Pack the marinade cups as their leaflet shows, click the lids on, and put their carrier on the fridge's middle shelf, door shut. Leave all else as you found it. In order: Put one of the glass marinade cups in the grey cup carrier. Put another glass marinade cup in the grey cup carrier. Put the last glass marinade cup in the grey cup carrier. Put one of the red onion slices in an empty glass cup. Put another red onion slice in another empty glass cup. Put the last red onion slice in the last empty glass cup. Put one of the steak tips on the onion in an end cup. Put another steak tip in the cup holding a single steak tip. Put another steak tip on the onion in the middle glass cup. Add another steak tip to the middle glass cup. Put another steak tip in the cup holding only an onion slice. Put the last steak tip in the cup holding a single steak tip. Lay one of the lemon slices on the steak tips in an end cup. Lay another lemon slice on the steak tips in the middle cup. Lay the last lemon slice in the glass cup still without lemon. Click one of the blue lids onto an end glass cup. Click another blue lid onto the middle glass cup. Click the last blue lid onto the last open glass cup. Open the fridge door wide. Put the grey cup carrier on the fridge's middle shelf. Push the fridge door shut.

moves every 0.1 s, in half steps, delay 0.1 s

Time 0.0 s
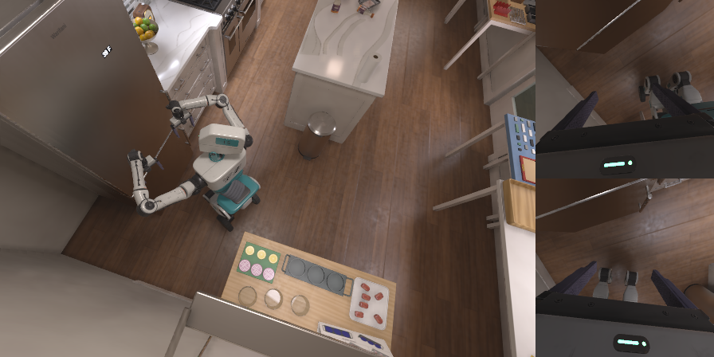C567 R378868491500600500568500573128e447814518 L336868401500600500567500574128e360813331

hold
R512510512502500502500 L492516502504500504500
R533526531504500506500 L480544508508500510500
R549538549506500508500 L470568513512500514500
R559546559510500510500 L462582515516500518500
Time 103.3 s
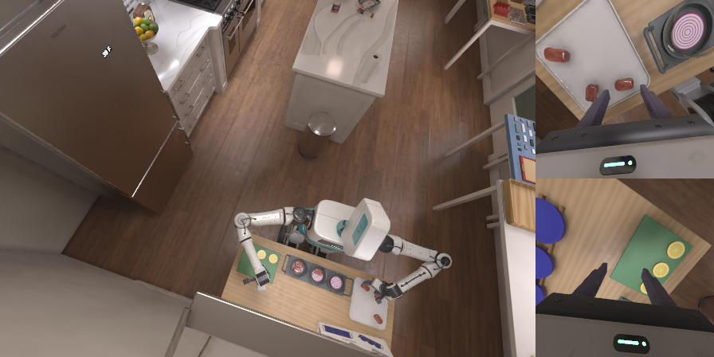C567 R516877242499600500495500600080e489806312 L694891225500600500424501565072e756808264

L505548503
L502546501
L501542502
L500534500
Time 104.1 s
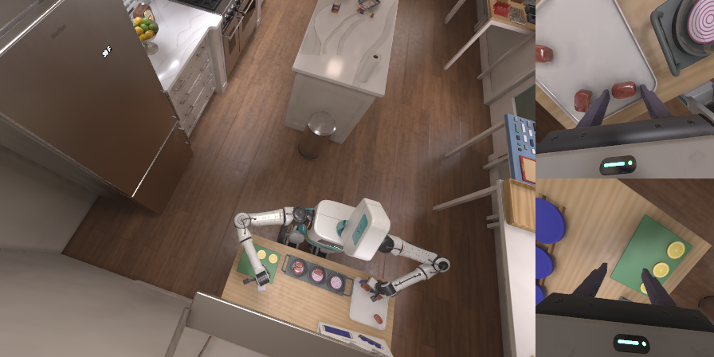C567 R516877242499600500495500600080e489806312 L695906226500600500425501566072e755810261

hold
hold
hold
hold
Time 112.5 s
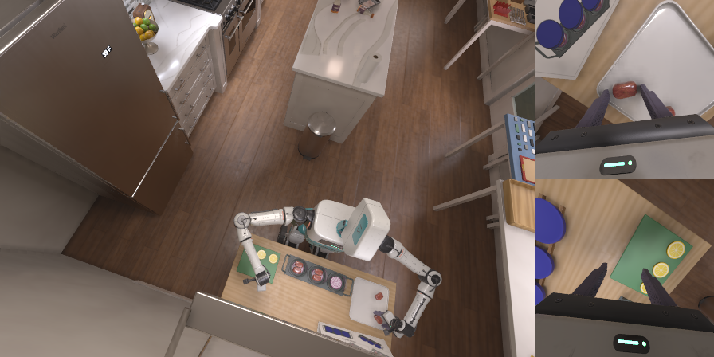C567 R516877242499600500495500600080e489806312 L709906179500600500450500587072e745819242

hold
hold
L500496500
L500470500
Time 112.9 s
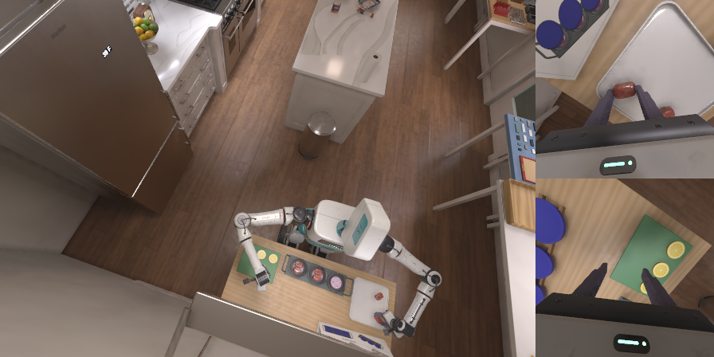C567 R516877242499600500495500600080e489806312 L708906180500600500450500587053e745819242

L498440501
L492420507500496500500
L482418516500494500500
L459432531500488500500
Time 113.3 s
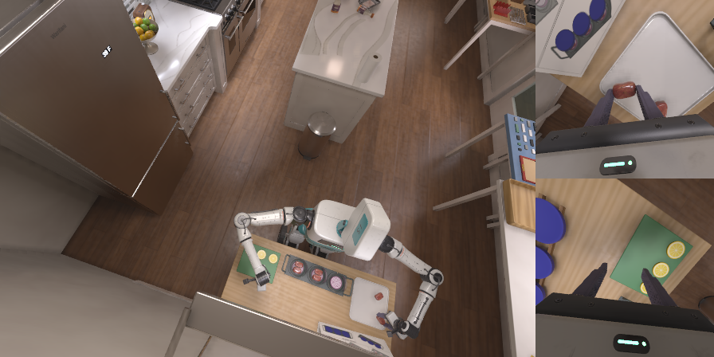C567 R516877242499600500495500600080e489806312 L708895180500600500449500586053e746817244

L437452548502480499500
L422474561502476499500
L413492566501474502500e492498488
L412500569502472501500e488498481
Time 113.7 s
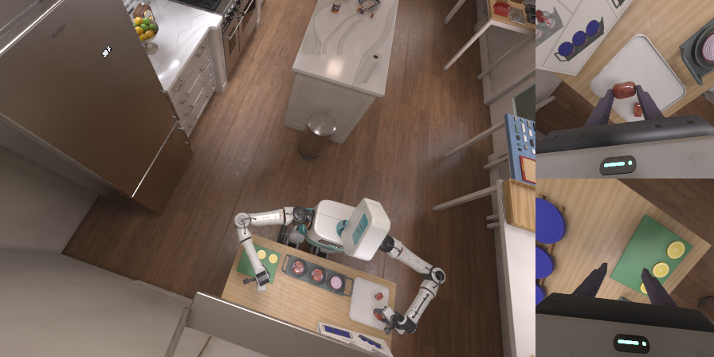C567 R516877242499600500495500600080e489806312 L695883190501600499438501578053e747815244

L412500569502472501500e482508474
L410500569502472501500e472512464
L410502569501472502500e464514459
L412500567501474502500e454520453
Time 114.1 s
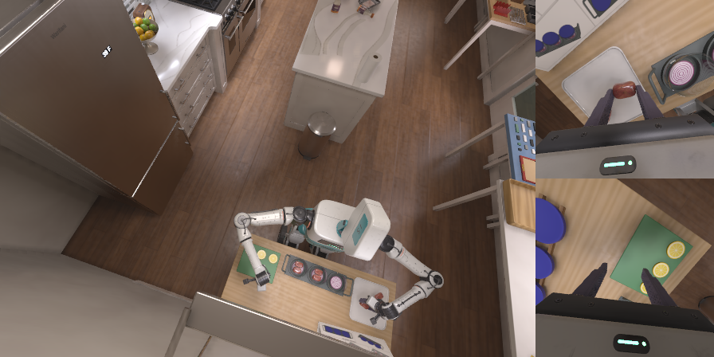C567 R516877242499600500495500600080e489806312 L676883205500600500423500563053e742816238

L412500569502474501500e444524448
L412500569502472501500e433520443
L413500566500472500500
L425500556501476502500
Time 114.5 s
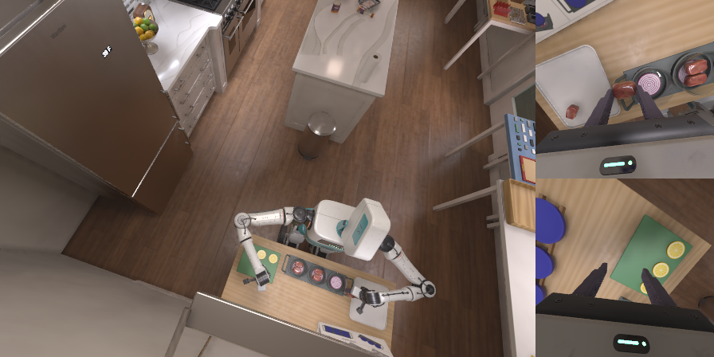C567 R516877242499600500495500600080e489806312 L656883220500600500411500546053e730820227

L441500545501480502500
L468500526
L490500507
hold
